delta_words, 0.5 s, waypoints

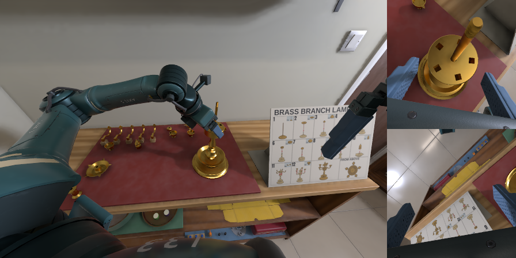R 260 141 110, 0 100 0, -90 0 44, 110. L 54 260 354, 48 81 35, 59 1 -81, 88. Base. Head 26 37. Camera 483, 0 60 80, 100 0 0

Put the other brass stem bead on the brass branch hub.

R right 0 L left 58 up 15 away 8 tipaway 1 ccw 9 tipright 1 close 38 B500500500 E497500
